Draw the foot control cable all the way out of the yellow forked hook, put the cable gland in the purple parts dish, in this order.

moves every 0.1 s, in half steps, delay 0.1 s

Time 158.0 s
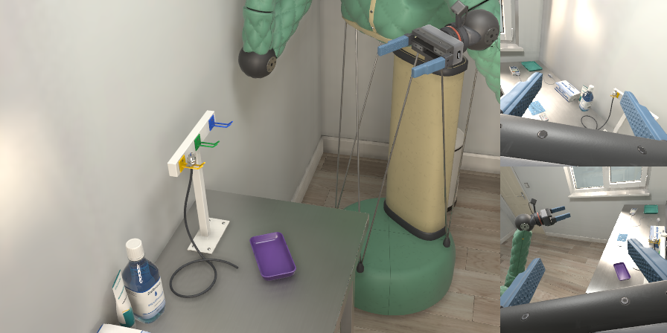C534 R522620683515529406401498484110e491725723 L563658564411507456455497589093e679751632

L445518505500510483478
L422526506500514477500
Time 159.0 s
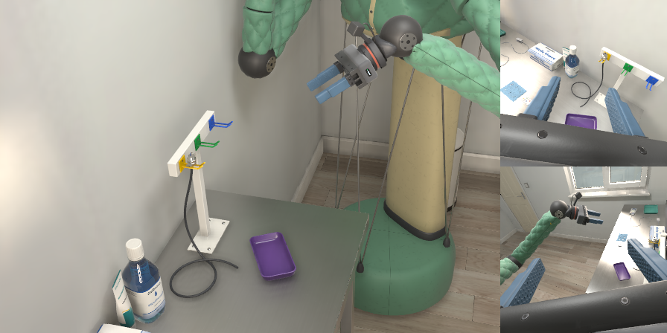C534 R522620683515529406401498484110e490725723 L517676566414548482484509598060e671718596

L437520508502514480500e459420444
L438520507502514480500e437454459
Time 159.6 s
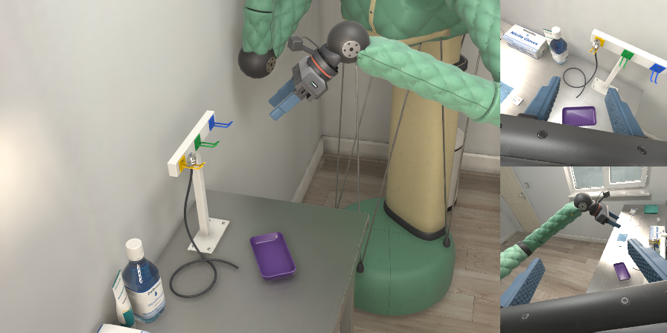C534 R522620683515529406401498484110e490724722 L495685567426567495502510600060e651703582

L412528510501518473500
L412528510501518473500
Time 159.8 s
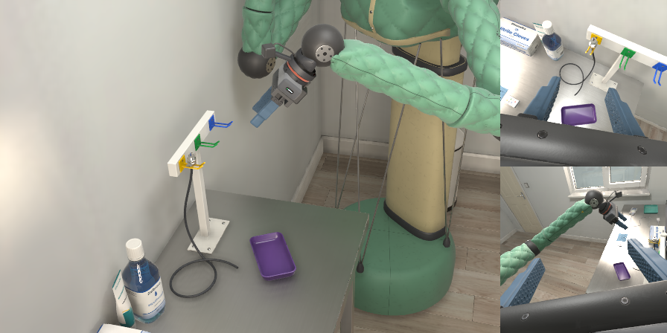C534 R522620683515529406401498484110e490724722 L486688567433575500509508599060e637704581

L412530510499518472500
L415530507499518472500
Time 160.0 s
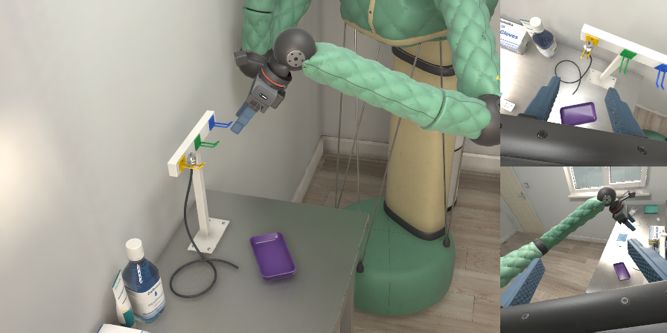C534 R522620683515529406401498484110e490724722 L475692568442581505517506598060e623704580

L420532509500516475500
L424532510501516476500
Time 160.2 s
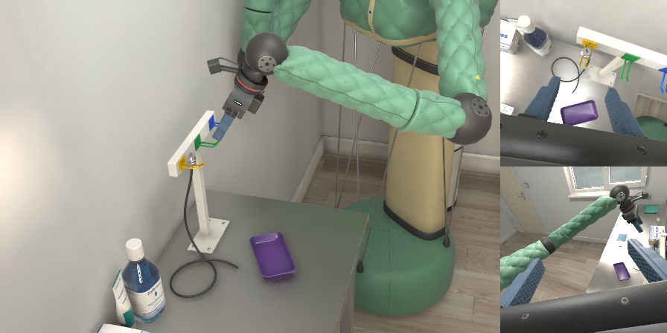C534 R522620683515529406401498484110e490724722 L466696568451587509525504597060e609702580

L444526510500512480500
L462516508498508487500e430496518
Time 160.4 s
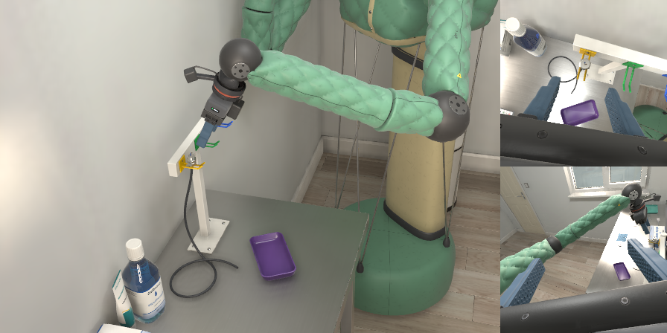C534 R522620683515529406401498484110e490724722 L458700569460591512531501595060e597700582

L483506506
L496498504499500499500
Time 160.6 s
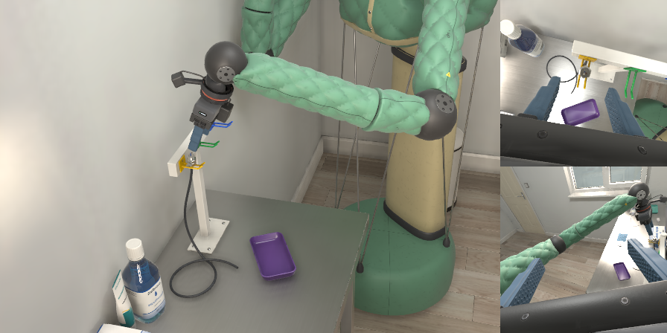C534 R522620683515529406401498484110e491724722 L454702569464592513533500594060e591699583

hold
L501496504500500500500
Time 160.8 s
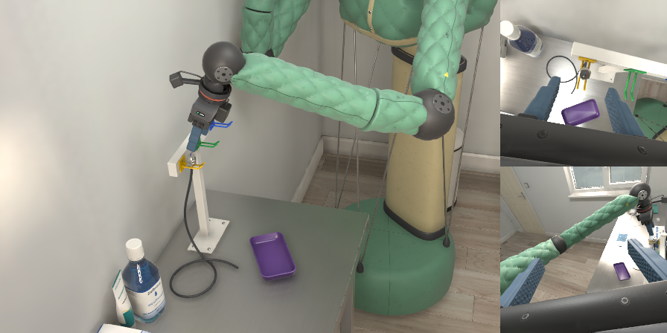C534 R522620683515529406401498484110e490724722 L454702569464592512533500594060e589699584

L499498504500500500482
L494512506
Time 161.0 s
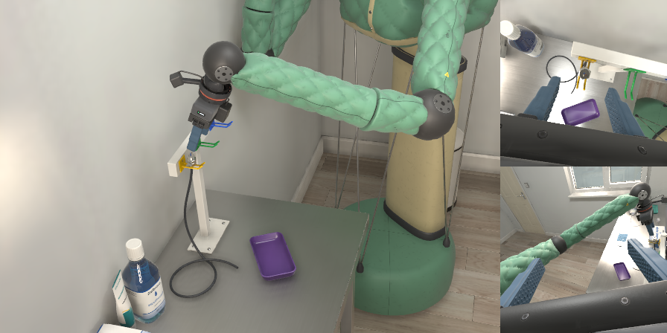C534 R522620683515529406401498484110e490724722 L454702570464592513533500594060e589699584

L489530509
L486544512500502500500
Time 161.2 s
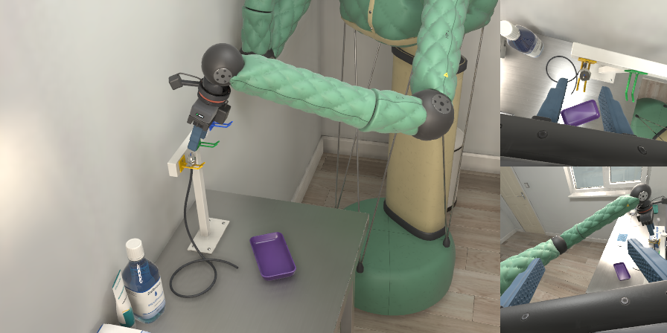C534 R522620683515529406401498484110e490724722 L453704570464592512533500594042e589700584

L485546510
L485542510
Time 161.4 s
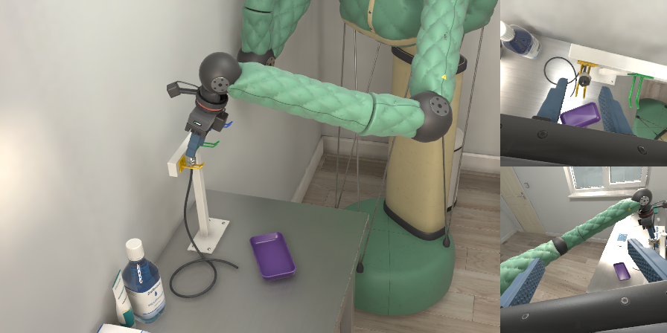C534 R522620683515529406401498484110e490724722 L451710571464592513534500594042e588702585

L486536509
L489530509
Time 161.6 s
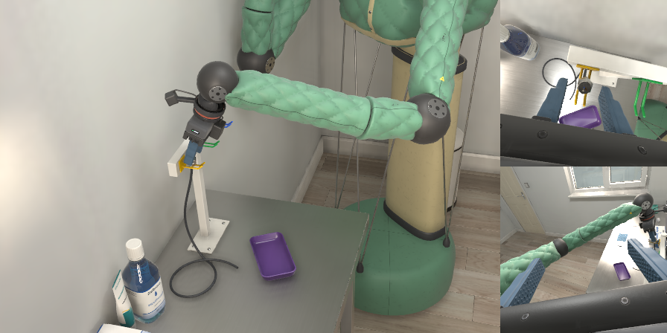C534 R522620683515529406401498484110e491724722 L450715571464592513534500594042e588703586

L492522509
L494512506
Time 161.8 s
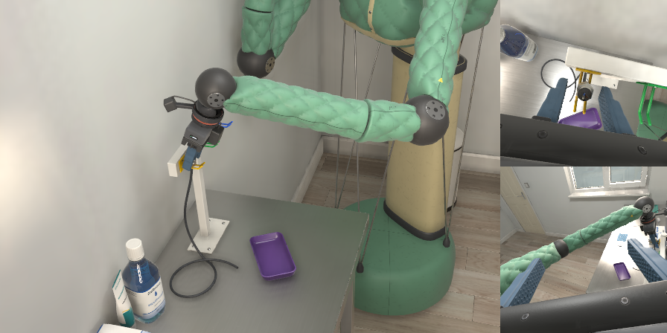C534 R522620683515529406401498484110e490724722 L449718572464592513534500594042e587705587

hold
hold
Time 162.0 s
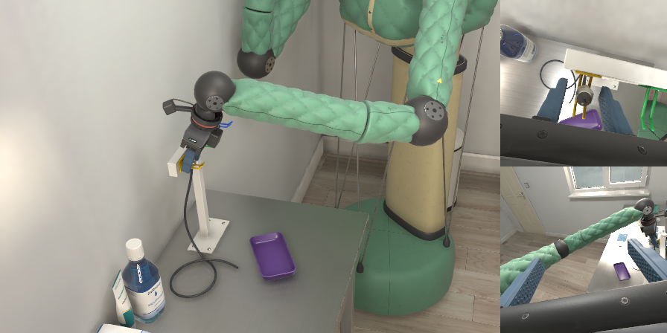C534 R522620683515529406401498484110e490724722 L448720572464592513534500594042e587705587

L501496504500500500460
L501496504500500500460
L500496503500500500460
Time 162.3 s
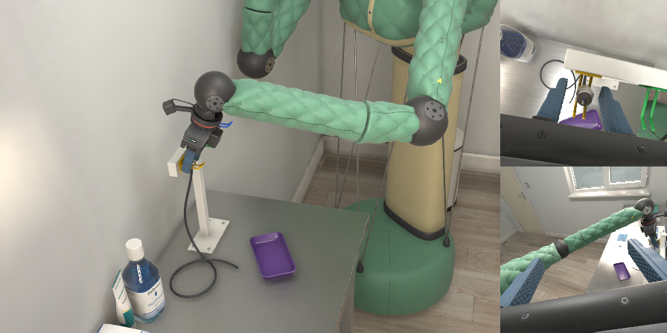C534 R522620683515529406401498484110e490724722 L448720572464592513534500594042e587705587

L500496503500500500477
hold
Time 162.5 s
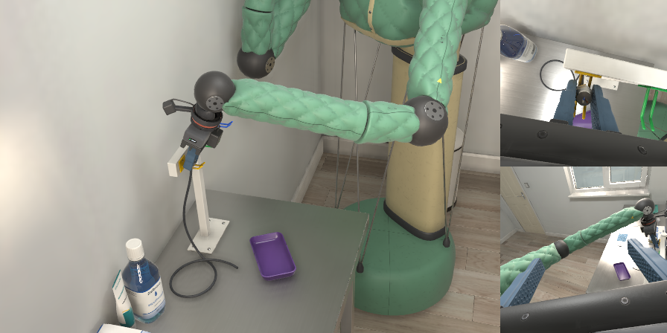C534 R522620683515529406401498484110e490724722 L448720572464592513534500594019e587705587

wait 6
L503494506
L503492506
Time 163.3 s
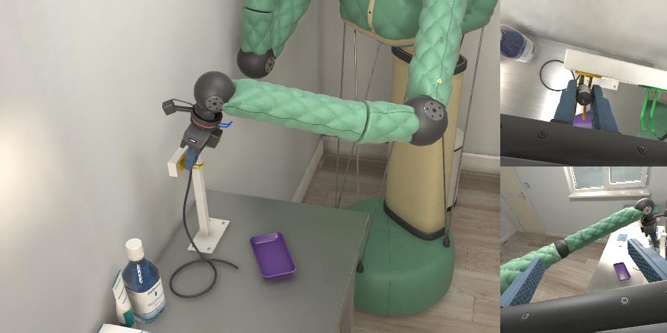C534 R522620683515529406401498484110e490724722 L448720572464592513534500594019e587705587

hold
hold
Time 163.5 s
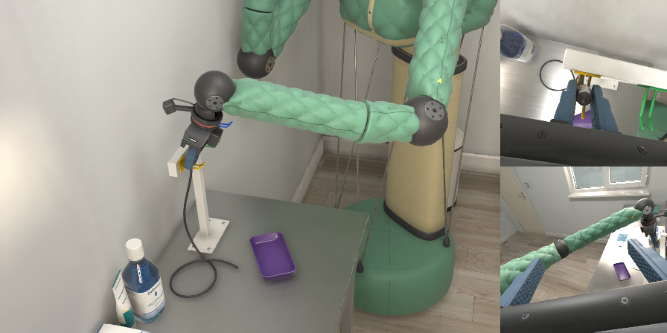C534 R522620683515529406401498484110e490724722 L448719572464592513534500594019e587705587

hold
L503480503
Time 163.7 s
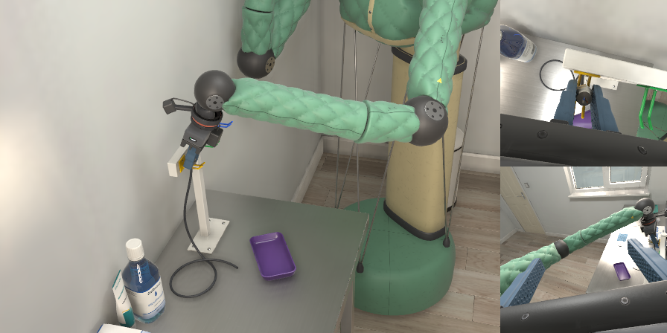C534 R522620683515529406401498484110e490724722 L448719572464592513534500594019e587705587

L510466501
L524462495
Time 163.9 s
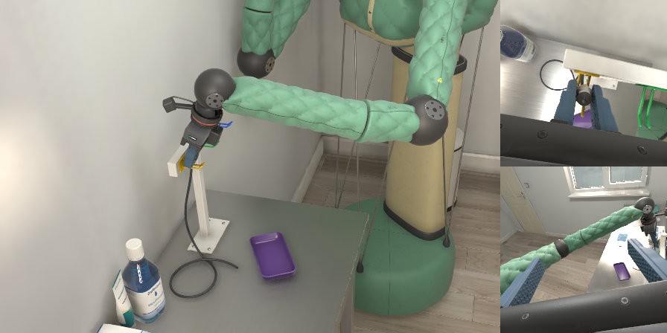C534 R522620683515529406401498484110e490724722 L448717572464592513534500594019e587705587

L539468491e515498495
L552480486
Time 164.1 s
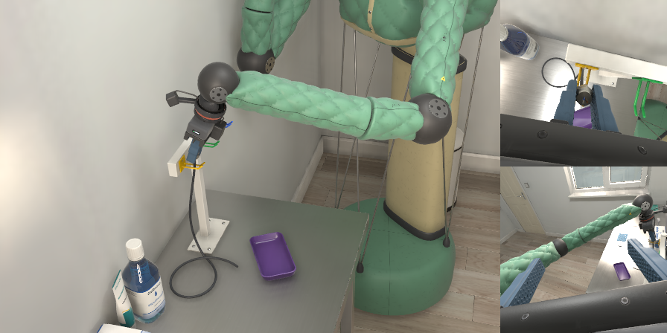C534 R522620683515529406401498484110e491724722 L452714571464592513533500594019e589703586

L559490482
L562494479
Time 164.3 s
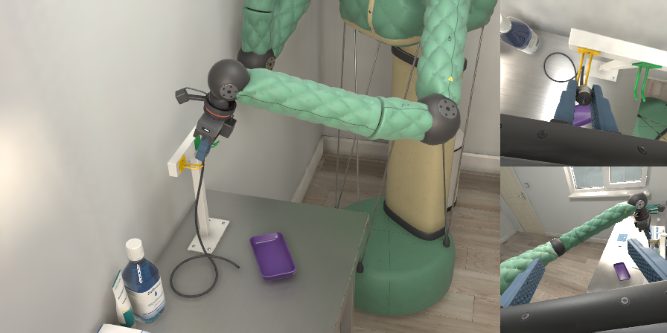C534 R522620683515529406401498484110e491724722 L458712569464592513534500594019e593704585

L559494482
L548494488
